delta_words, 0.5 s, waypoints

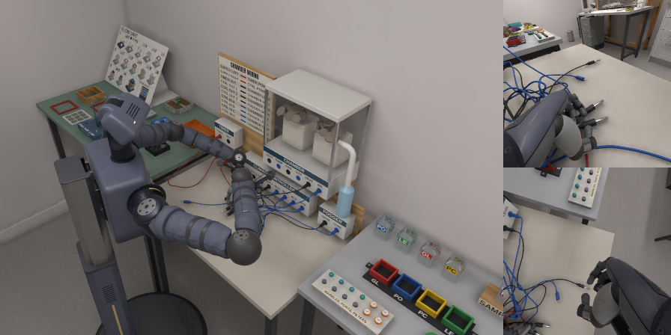R 3 1103 1151, -14 78 61, 38 61 -69, 9, tips 18 30 106, 18 64 108, 7 43 74, -10 40 66, -22 39 60. L -88 1320 1429, -41 88 -23, -50 0 87, 8, tips 17 -30 106, 18 -64 108, 6 -43 74, -10 -40 66, -22 -39 60. Base. Camera 2133, 1 61 79, 100 -1 0

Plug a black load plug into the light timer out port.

R right 0 open 1t500501500i500500500m500500500r500500500l501501500 L down 18 away 1 tipaway 0 close 5t500496500i500504500m500500500r500500500l500500500 B500500500
